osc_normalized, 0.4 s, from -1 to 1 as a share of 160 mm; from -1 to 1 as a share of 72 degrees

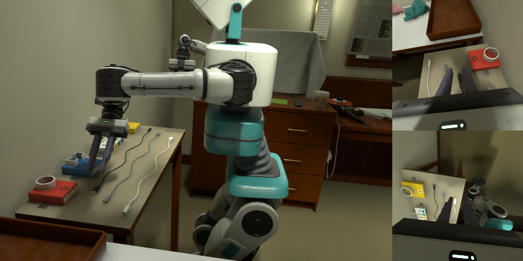R 309 -432 186, 1 31 -95, -100 3 0, 30. L 459 207 79, 3 70 -71, 100 -4 0, 30. Base. Camera 62 1032 527, 10 -94 -34, -99 -12 5

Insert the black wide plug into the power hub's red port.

[0.000, 0.000, 0.000, 0.000, 0.000, 0.000, 0.53, 0.010, -0.014, -0.010, 0.013, -0.003, -0.002, 0.54, 0.000, 0.000, 0.000]
